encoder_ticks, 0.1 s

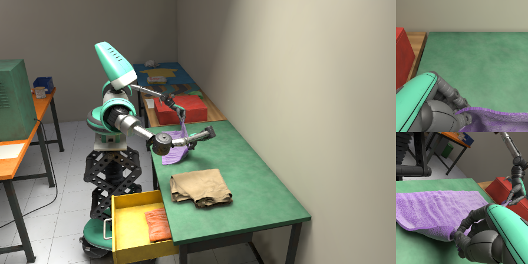R joints 69 43 -68 75 122 -88 -91, 470 -146 893, -12 21 -97, -44 87 24, 0, tips 24 59 118, 21 73 125, 5 38 121, -13 56 122, -28 58 109. L joints 57 84 -68 112 77 -32 59, 501 288 900, 6 -58 -81, -96 -26 12, 0, tips 15 -39 125, 21 -53 126, 2 -50 125, -13 -47 122, -28 -49 109. Torso joints 259. Base. Camera 72 -1836 1841, 23 87 -43, 97 -25 1
2831,2543,1275,2904,3433,1051,1018,0,24,59,118,21,73,125,5,38,121,-13,56,122,-28,58,109,2699,3005,1270,3320,2925,1688,2722,0,15,-39,125,21,-53,126,2,-50,125,-13,-47,122,-28,-49,109,259,0,0,2048

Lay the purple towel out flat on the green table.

2825,2517,1274,2852,3416,1075,1013,0,20,75,107,21,59,121,5,37,119,-13,56,122,-28,59,109,2703,2937,1271,3258,2878,1652,2748,0,20,-78,104,19,-28,114,5,-41,120,-13,-47,122,-28,-50,109,259,0,0,2048
